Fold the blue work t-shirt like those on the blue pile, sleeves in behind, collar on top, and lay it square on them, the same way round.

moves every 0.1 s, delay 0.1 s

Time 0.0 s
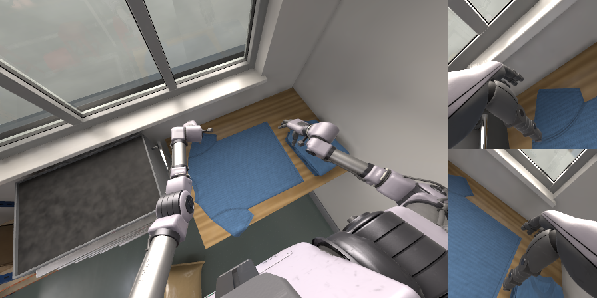C569 R586682336500600500457500590096t515488623i526605624m505606625r484606622l460602603e639610249 L461699347500600500543500410096t515512623i526395624m505394625r484394622l460398603e465626246

hold
R498500499t500503501i500497501m500496500r500496500l501497501
R494501498t500507501i499493501m500493500r501493500l501495503
R487502496t500510501i499490501m500490500r501490500l501493503
R479503494t500511500i499490500m500490500r501490500l501494503
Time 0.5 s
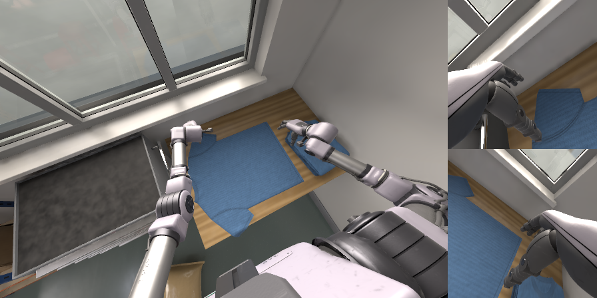C569 R585683336500600500457500590092t515493624i525599626m505601625r484601622l461598605e638611248 L461699347500600500543500410096t515512623i526395624m505394625r484394622l460398603e465626246

R471504492500501500500t500510500i499491500m500489500r501490500l501495502
R465505490t500510500i499490500m500489500r501490500l501494502
R461505488t500511500i499490500m500489500r501489500l502492502
R460505488t500511500i499490500m500489500r501489500l502491501
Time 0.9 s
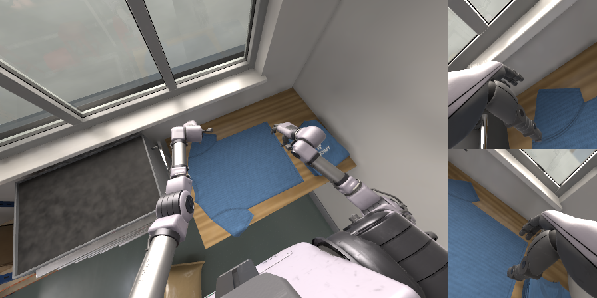C569 R572685332500600500457500590066t515506624i524587626m505587625r486587622l463590608e627629241 L461699347500600500543500410096t515512623i526395624m505394625r484394622l460398603e465626246

R460505488500501500500t500501500i500501500m500499500r500495500l502492501
R460505488t500511499i500496499m500497499r500495500l502492500
R461505488t499500500i500498500m500498500r500498500l500499500
R460506489t500503500i500495500m500495500r500497500l501497500
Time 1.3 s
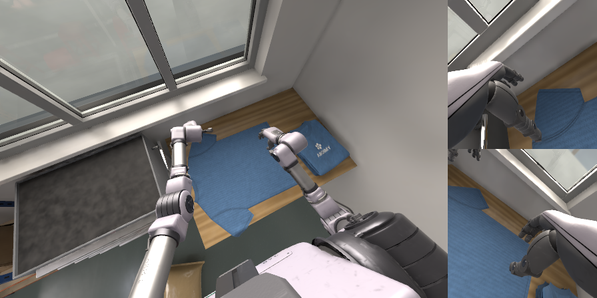C569 R555687327500600500458500591050t515516624i524581625m505581625r486578622l465579609e603647233 L461699347500600500543500410096t515512623i526395624m505394625r484394622l460398603e465626246

R461506489t500506500i500496500m500499500
R461505489500501500500t502521496i499489498m500496499
R465505489t500501500i500498500m500499500
R470504491t500493501i500502501
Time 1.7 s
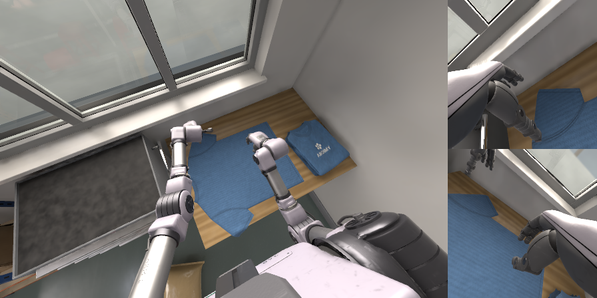C569 R537689322500600500459500591031t516528623i523572625m505576625r487577622l466577609e575655225 L461699347500600500543500410096t515512623i526395624m505394625r484394622l460398603e465626246

R478503493i500505501
R486502496
R493501498
hold
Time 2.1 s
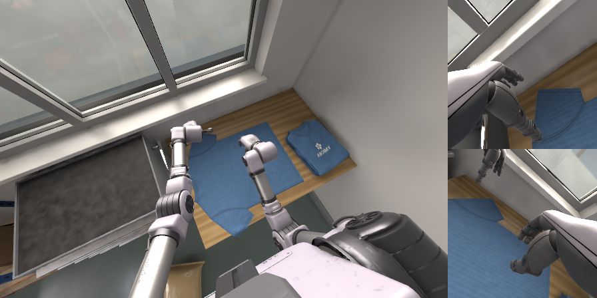C569 R529690319500600500459500591044t515517625i523576626m505577625r487577622l466577609e560655221 L461699347500600500543500410096t515512623i526395624m505394625r484394622l460398603e465626246

hold
hold
B498498500
B493493500
B486485500
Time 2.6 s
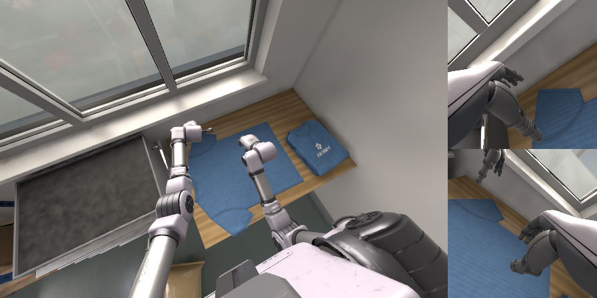C569 R529690319500600500459500591045t515517625i523577626m505577625r487577622l466577609e559655221 L461699347500600500543500410096t515512623i526395624m505394625r484394622l460398603e465626246

B479477500
B473470500
B468465501
B463459501
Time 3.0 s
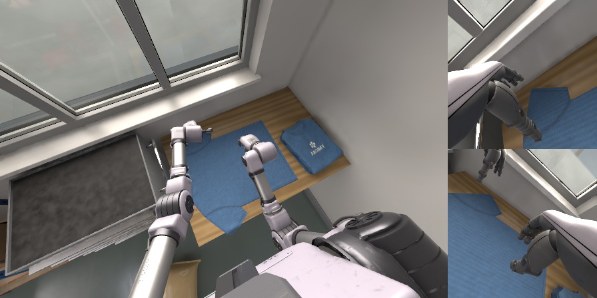C569 R529690319500600500459500591045t515517625i523577626m505577625r487577622l466577609e559655221 L461699347500600500543500410096t515512623i526395624m505394625r484394622l460398603e465626246

B460455500
B457452500
B455451501
B453450501
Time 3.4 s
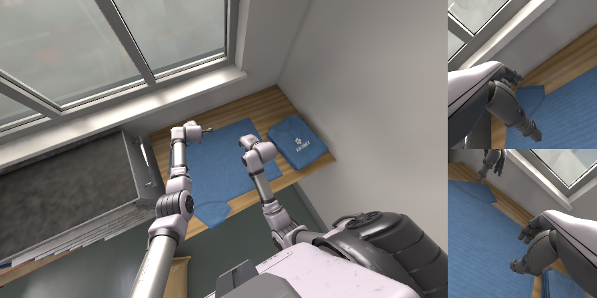C568 R529690319500600500459500591045t515517625i523577626m505577625r487577622l466577609e559655221 L461699347500600500543500410096t515512623i526395624m505394625r484394622l460398603e465626246

B453449500
B456451500
B458454501
B461457501
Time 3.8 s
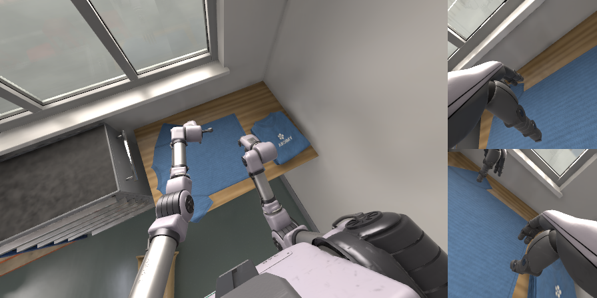C569 R529690319500600500459500591045t515517625i523577626m505577625r487577622l466577609e559655221 L461699347500600500543500410096t515512623i526395624m505394625r484394622l460398603e465626246

B465462500
B471468500
B476474500
B482481500
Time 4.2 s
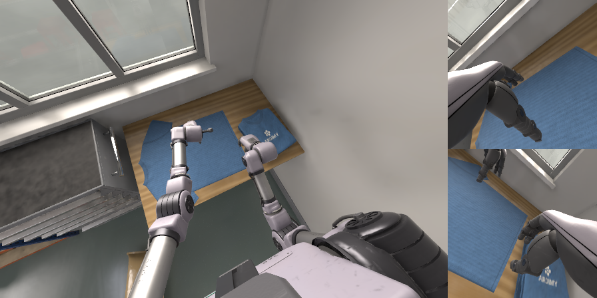C569 R529690319500600500459500591045t515517625i523577626m505577625r487577622l466577609e559655221 L461699347500600500543500410096t515512623i526395624m505394625r484394622l460398603e465626246

B489488500
hold
hold
hold
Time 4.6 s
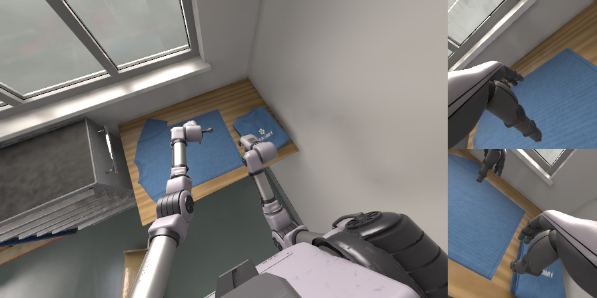C569 R529690319500600500459500591045t515517625i523577626m505577625r487577622l466577609e559655221 L461699347500600500543500410096t515512623i526395624m505394625r484394622l460398603e465626246

hold
hold
hold
hold
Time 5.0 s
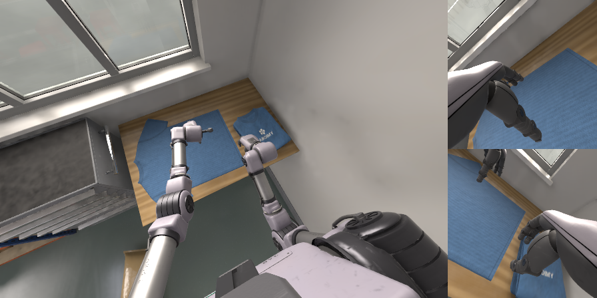C569 R529690319500600500459500591045t515517625i523577626m505577625r487577622l466577609e559655221 L461699347500600500543500410096t515512623i526395624m505394625r484394622l460398603e465626246

L499500500
L496501501502499501500
L490501502504497502500
L483502502507495504500
L476501502511494506500
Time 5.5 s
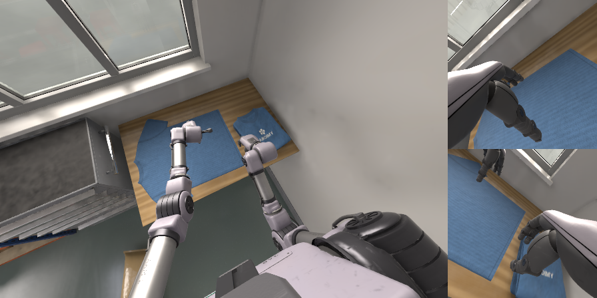C569 R529690319500600500459500591045t515517625i523577626m505577625r487577622l466577609e559655221 L459700348499600503545503411096t515512623i526395624m505394625r484394622l460398603e465627246

L471500502514493507500
L467499501517493508500
L464496499520494509500
L463493495522495509500
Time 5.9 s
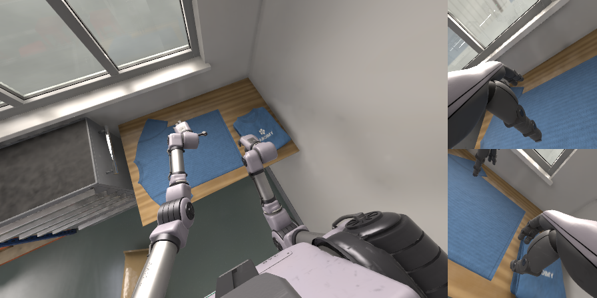C569 R529690319500600500459500591045t515517625i523577626m505577625r487577622l466577609e559655221 L446699350487597522552525419096t515512623i526395624m505394625r484394622l460398603e465633240

L466489491523498509500
L470486486524503510500
L478485481522508509500
L488486476520512508500
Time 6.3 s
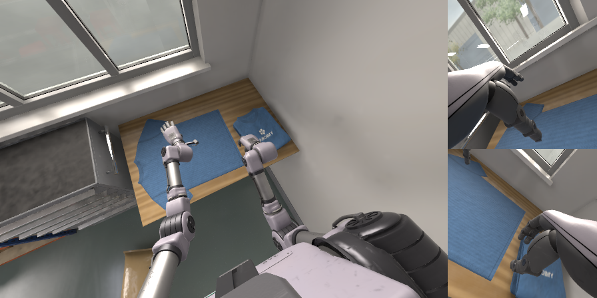C569 R529690319500600500459500591045t515517625i523577626m505577625r487577622l466577609e559655221 L431694347475581552548558434096t515512623i526395624m505394625r484394622l460398603e465642228

L498487471517516507500e506519461
L507492464511521505500e506518458
L513499455505524504500
L517506449497524502500
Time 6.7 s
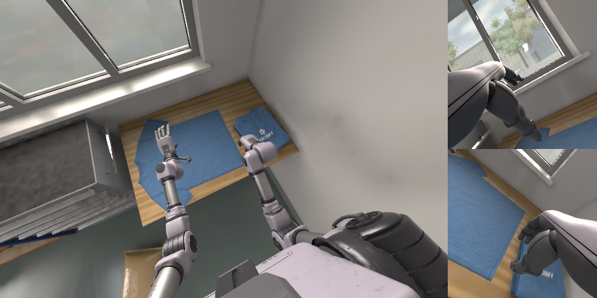C569 R529690319500600500459500591045t515517625i523577626m505577625r487577622l466577609e559655221 L430689336483564575526577441096t515512623i526395624m505394625r484394622l460398603e466650211

L516508450492521500500
L512507453488516499500
L507507453484511499500
L502508451481507499500
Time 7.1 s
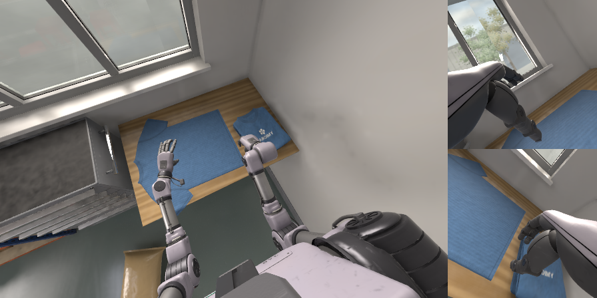C569 R529690319500600500459500591045t515517625i523577626m505577625r487577622l466577609e560655221 L437692314506571570505570429096t515512623i526395624m505394625r484394622l460398603e470655193

L496508448479503498500
L491506446477498499500
L488503447477494499500
L486500448478491500500
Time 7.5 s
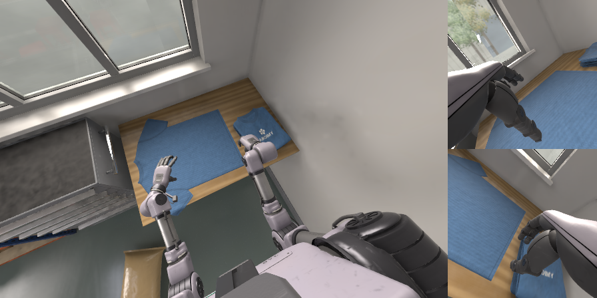C569 R529690319500600500459500591045t515517625i523577626m505577625r487577622l466577609e560655221 L436696291510589545502545411096t515512623i526395624m505394625r484394622l460398603e473655180

L484497450480488501500
L484494454483487501500
L485493458485486501500
L486491463487487502500
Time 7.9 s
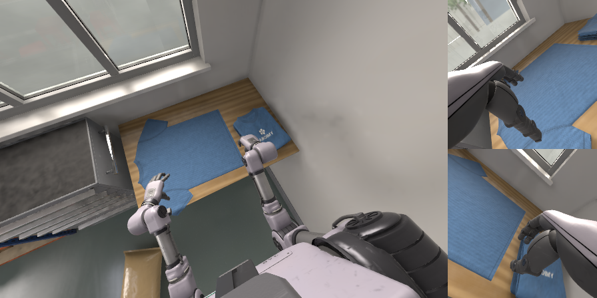C569 R529690319500600500459500591045t515517625i523577626m505577625r487577622l466577609e559655221 L430695268505598518518517403096t515512623i526395624m505394625r484394622l460398603e477654170

L489491469490488502500
L491492475492490502500
L493494482494492502500
L495496489497495501500
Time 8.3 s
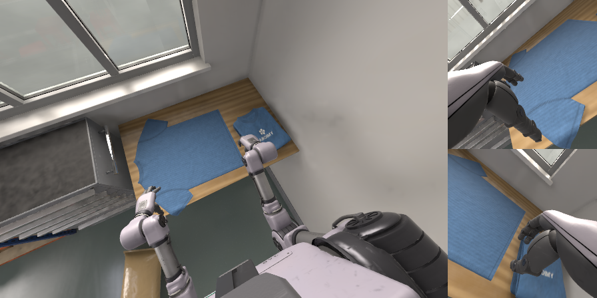C569 R529690319500600500459500591045t515517625i523577626m505577625r487577622l466577609e559655221 L424691252501600503536502407096t515512623i526395624m505394625r484394622l460398603e479653164

L498498495
L499499499499499500500
hold
hold
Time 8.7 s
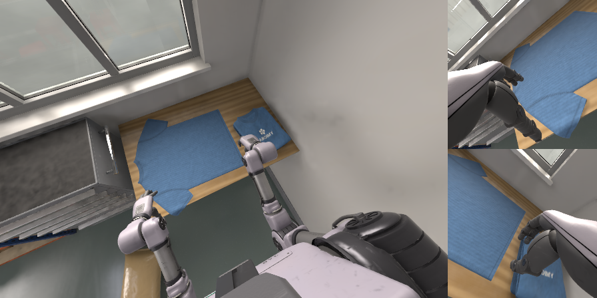C569 R529690319500600500459500591045t515517625i523577626m505577625r487577622l466577609e559655221 L423690249500600500540500408096t515512623i526395624m505394625r484394622l460398603e479652162

hold
R500502500 L500501500
R500506500e500506500 L500506500e501506500
R500512500e500513500 L500512500e501513500
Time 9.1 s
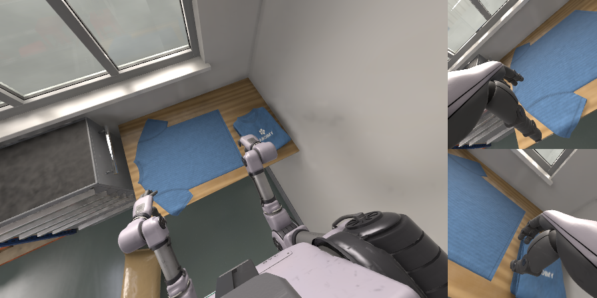C569 R529691319500600500459500591045t515517625i523577626m505577625r487577622l466577609e559655221 L423690249500600500541500409096t515512623i526395624m505394625r484394622l460398603e479652163

R500518500e500519500 L500518500e501518500
R500523500e500521500 L500523500e500520499
R500525500e501521499 L500526500e500520499
R500524500e501521499 L500524500e500520499
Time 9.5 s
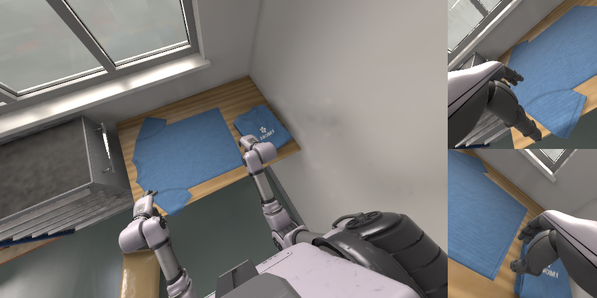C569 R529691319500600500459500591045t515517625i523577626m505577625r487577622l466577609e560654221 L423691249500600500540500409096t515512623i526395624m505394625r484394622l460398603e479651163

R500521500e500521500 L500521500e501520499
R500520500e500521500 L500520500e501520500
R500521500e500521500 L500521500e501521500
R500520500e500520500 L500520500e500520500
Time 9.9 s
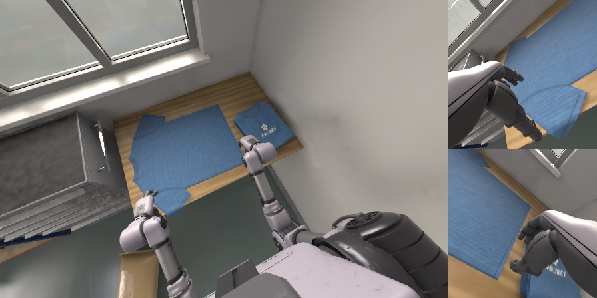C569 R529692319500600500459500591045t515517625i523577626m505577625r487577622l466577609e560654221 L423692249500600500540500409096t515512623i526395624m505394625r484394622l460398603e479651162

R500518500e500520500 L500519500e500520500
R500519500e500521500 L500519500e500521500
R500521500e500521500 L500521500e500521500
R500520500e500520500 L500520500e500520500
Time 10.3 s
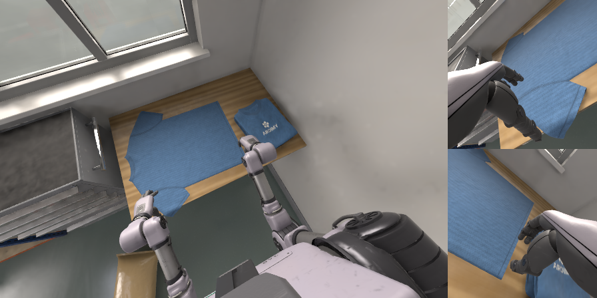C569 R529692319500600500459500591045t515517625i523577626m505577625r487577622l466577609e560654221 L423692249500600500540500409096t515512623i526395624m505394625r484394622l460398603e479651162

R500520500e500520500 L500520500e500520500
R500520500e500520500 L500520500e500520500
R500519500e500520500 L500519500e500520500
R500516500e499520501 L500516500e500520500
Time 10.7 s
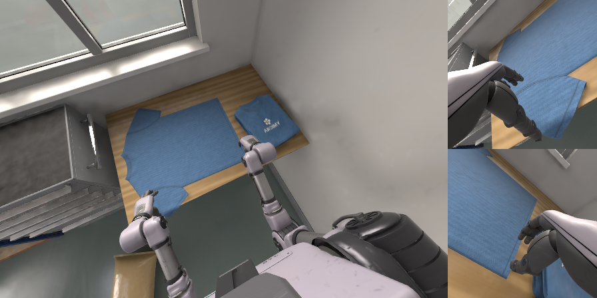C569 R529692319500600500459500591045t515517625i523577626m505577625r487577622l466577609e560654221 L423692249500600500540500409096t515512623i526395624m505394625r484394622l460398603e479651163

R500510500e499517501 L500510500e500517501
hold
hold
hold
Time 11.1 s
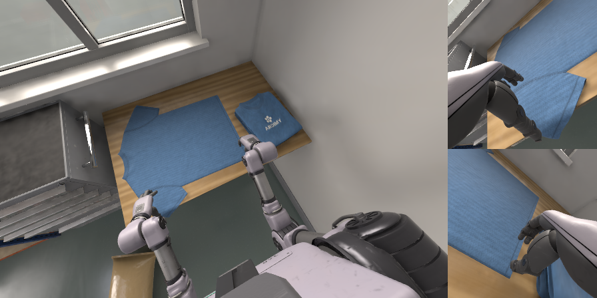C569 R529690319500600500459500591045t515517625i523577626m505577625r487577622l466577609e559655221 L423690249500600500540500409096t515512623i526395624m505394625r484394622l460398603e479652163

hold
hold
R500502500 L500502500t500498501i500502501m500502500r500502500l500501501
R500503500 L500503500t500495501i499505501m500506500r501506500l501504502
R500504500 L500504500t500492501i499508501m500509500r501509500l501506503
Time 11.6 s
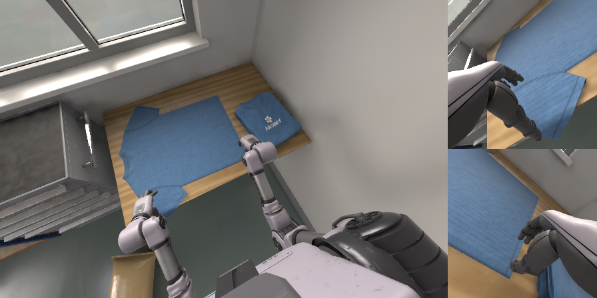C569 R529690319500600500459500591045t515517625i523577626m505577625r487577622l466577609e559655221 L423691249500600500540500409096t515511623i526396625m505395625r484395622l460399604e479652163

R500506500 L500506500501500501500t500490501i499509500m500510500r501510500l501507503
R500508500 L500508500t500490500i499510500m500510500r501510500l501506503
R500510500 L500510500t500490500i499510500m500510500r501510500l501506502
R500510500 L500510500t500489500i499510500m500511500r501510500l501507502
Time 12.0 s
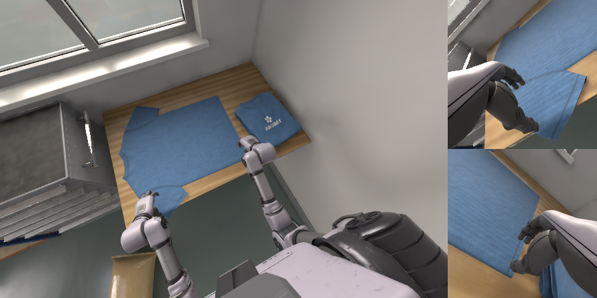C569 R529693319500600500459500591045t515517625i523577626m505577625r487577622l466577609e560655221 L423693249500600501540501409075t515498625i525408626m505408625r485408622l462407607e479652162

R500510500501500500500 L500510500t500489500i499510500m500511500r501510500l502508502
R500510500 L500510500t500489500i499510500m500511500r501511500l502509501
R499510500 L500510500t500492500i500504500m500502500r500505500l502508500
R499510500 L500510500501501500500t500502500m500501500r500501500l500500499
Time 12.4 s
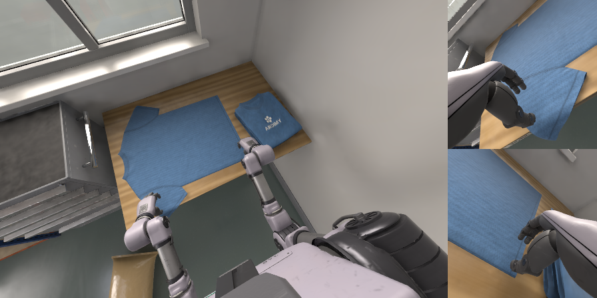C569 R529698319500600501459499591045t515517625i523577626m505577625r487577622l466577609e561655220 L423698249500600500540501409049t515485625i523421626m505421625r486421622l465418610e479652162

R500510500500501501500 L500510500t500501500i500502500m500502500r500501500l500500499
R500510500 L500510499t500499500i500502500m500501500r500502500l501503500
R500509500501500500500 L501509500t501482497i499509499m500504499
R500508500 L500508501t500499500i500501500m500501500
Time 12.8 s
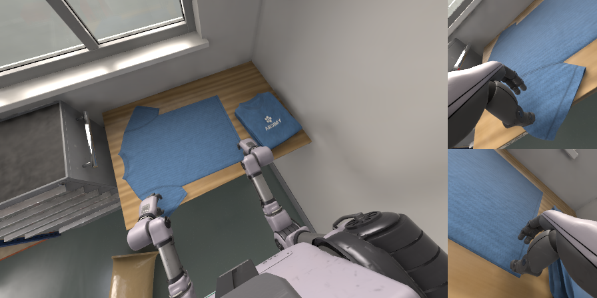C569 R529702319499600501460499592045t515517625i523577626m505577625r487577622l466577609e561655220 L423702249500600501540501408046t515484625i523423626m505422625r487423622l465421609e479652161

R500507500 L500507500t500502500m500501500
R500505500 L500504500501500501500t499507501
R500503500 L500503500
hold
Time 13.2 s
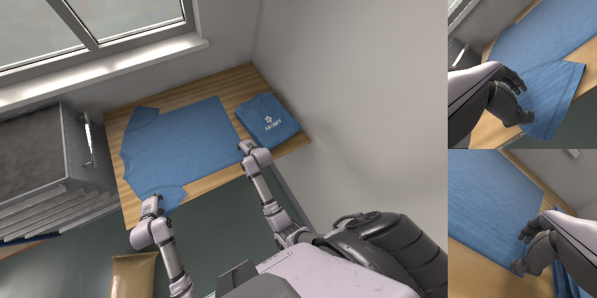C569 R529704319499600502460498591045t515517625i523577626m505577625r487577622l466577609e561655219 L423704249499600502540502408044t515482624i523424626m505423625r487423622l466422609e479652161

hold
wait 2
R500501500
R500502500 L500501500
R500503500 L500503500
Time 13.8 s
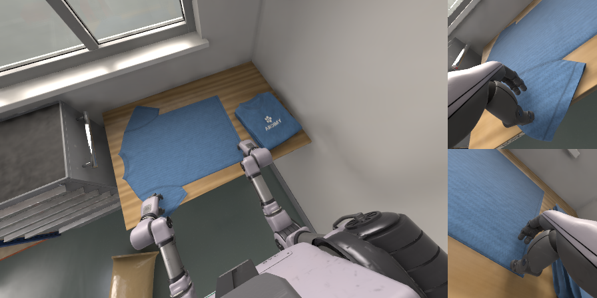C569 R529705319499600502460498591045t515517625i523577626m505577625r487577622l466577609e561655219 L423705249499600502540502408044t515483624i523424626m505423625r487423622l466422609e479652161

R500503500 L500504500
R500503500 L500503500
R500503500 L500503500
R500504500 L500503500
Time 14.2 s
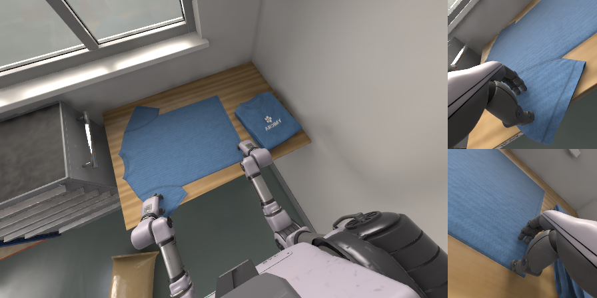C569 R529706319499600502460498591045t515517625i523577626m505577625r487577622l466577609e562655219 L423706249499600502540503408044t515483624i523424626m505423625r487423622l466422609e479652161

R500504500 L500503500
R500504500 L500504500
R500504499t500501500
hold
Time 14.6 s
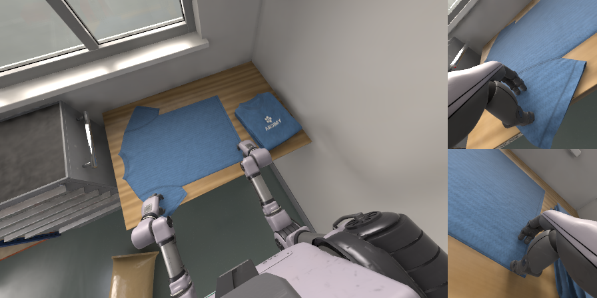C569 R529707320499600502460498591045t515516625i523576625m505576625r487577622l466577609e562655220 L423707250499600502540502408045t515484624i523424626m505423625r487423622l466422609e479652161

R500503499 L501503499t500498500
R500502499t500502500
L500502499
Rt500503500m500500501 Lt501497500
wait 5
Rt500504500i500497500m500497500r500497500l500498500 Lt500496500i500504500m500502500r500503500l501503500
R500503500t500505500i500495500m500494500r500495500l501496500 L500503501499500499500t500495500i499506500m500505500r500505500l501505500
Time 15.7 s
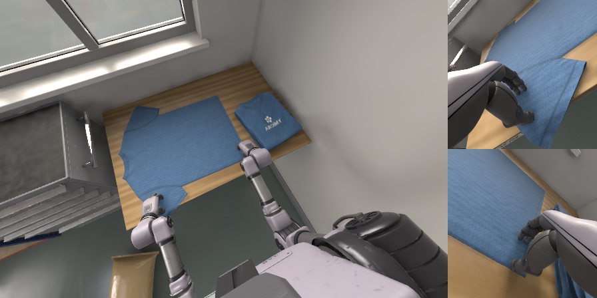C569 R529707320499600502460498591044t515517625i523576626m505576626r487577622l466577609e561655220 L423706250499600502540502408044t515483624i523424626m505423625r487423622l466422609e479652161

R499503501t500505500i499495500r500495500l501496500 L500503502t500495500r500505500l501505500
R499503502499500500500t500505500i499494500m500494500r500495500l501496500 L499503502499500500500t500495500i499506500m500505500r500505500l501505500
R499503502t500505500i499494500m500494500r500495500l501495500 L500503501499500500500t500495500i499506500m500505500r500505500l501505500
Rt500505500i499494500m500494500r500495500l501495500 L500503501i499506500r500505500l501505500
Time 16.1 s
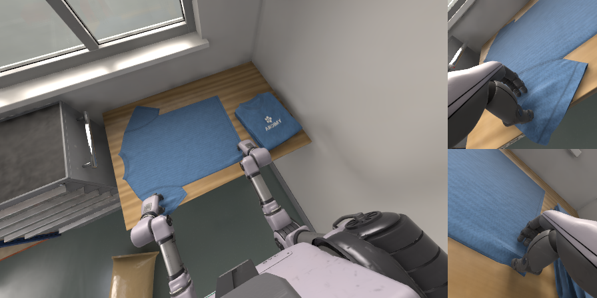C568 R528707320499600501460499591035t515521625i523571626m505570626r487571622l467573609e561655221 L422706251499600501540501408035t515480624i523430626m505429625r487429622l467428609e478652162

R500503501t500506500i499494500m500494500r500495500l501495500 L500503501t500495500i499507499m500505500r500505500l501505500
R500503501t500506500i499494500m500494500r500495500l501495500 L500503501t500495500i499507499m500505500r500505500l501505500
R500503501t500506500i499494500m500494500r500495500l501495500 L500503501t500495500i499506500r500505500l501504500
R500503501t500506500i499493500m500494500r500494500l501495500 L500503501t501494500i500505500m500505500r500505500l501504500
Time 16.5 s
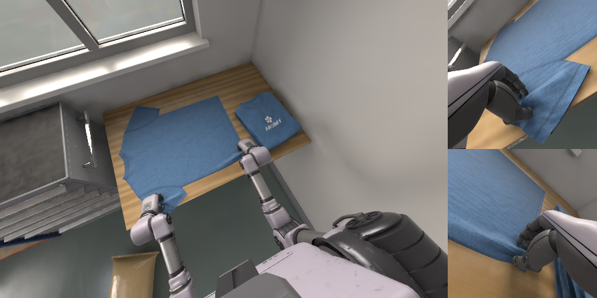C569 R528706322499600501460498591022t515526625i522564626m505563626r488564622l468567609e561655222 L422706252499600500540501408024t514475625i522437625m505435625r488435622l468435609e478653164

R500503500t500506500i499493500m500494500r500494500l501495500 L500504501t501494500i499505500m500504500r500505500l501504500
R500504500t500507499i499493499m500494499r501494500l501495500 L500504501t501494500i499506500m500504501r500505500l501504500
R500504501t500507499i499492499m500494499r501494500l501494500 L500503500t500494500i499506500m500505501r500505500l501505500
R500503501t501507499i499493499m500494499r501494500l501494500 L500503500t500493500i499507500m500505500r500506500l501505500
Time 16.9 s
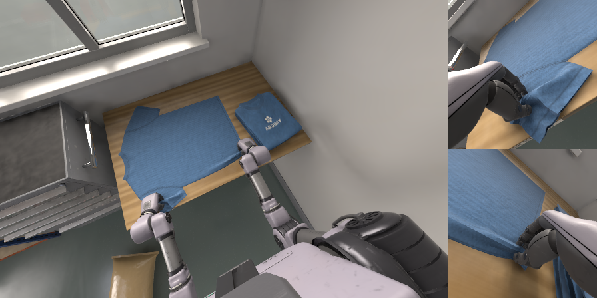C568 R527707323499600501460498591009t514532625i521556626m505556626r488557622l469560610e561655223 L421706253499600501540501408013t515470625i521443626m505440625r488441622l469440609e477653165

R500503500i499494499m500495500r501494500l501494500 L500504500t500493499i499507499m500506499r500506500l501505500
R500503501t501506500i500494499m500495500r501494500l501494500 L500504501t500493499i499507498m500506499r501506500l501505500
R500504501t501502500m500494500l501494500 Lt500493499m500505500r501506500l501505500
Rt502515495i499492497m500496498 L500503500t501498499m500505500l501505500
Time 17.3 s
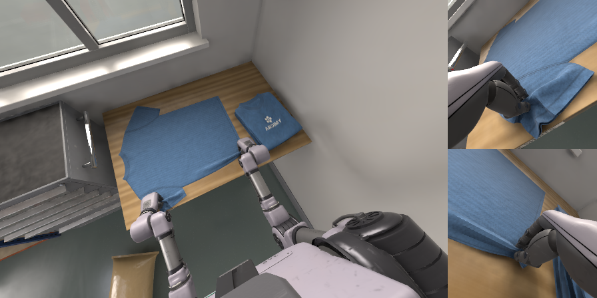C569 R527706324499600501460498591002t514534625i521551626m505551626r489550622l471553610e560655224 L421706254499600501540501408002t514465625i521449626m505447625r489449622l470446609e477653166

R501504498t504530488i499485494m500492496 Lt501498499m500505500l501504500
R501503498t506543479i498479490m500489494 Lt502486496i499507498m500503498
Rt506542478i498479489m500489494 Lt503471489i499513494m500505496
Lt506460480i498520490m500508494
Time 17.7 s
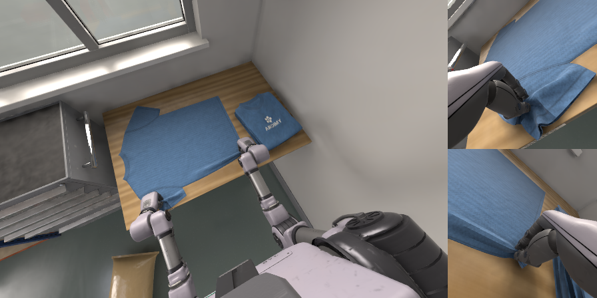C568 R527706324499600501460499591000t514535625i520548625m505549626r489547622l472549610e560655224 L421706254499600500540501408000t514465625i521450625m505450626r489453622l472451609e476653166

Lt506460479i498521489m500510494
Rt506540479
hold
hold
